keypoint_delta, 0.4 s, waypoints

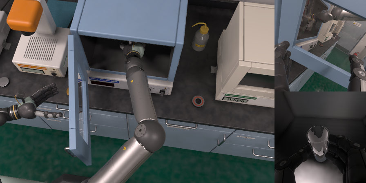R -22 1140 745, -2 51 86, 100 -2 4, 34, tips 0 -27 145, 23 23 147, 0 24 146, -23 17 146. L -338 1099 424, 95 7 31, 32 -32 -89, 126, tips 0 76 145, 23 -74 147, 0 -74 147, -23 -74 147. Camera 1378, 0 92 39, 100 0 0

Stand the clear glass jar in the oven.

R497502506511497501481499501t500510498i500493498m500495499r500494498 L500500500499499500499499500
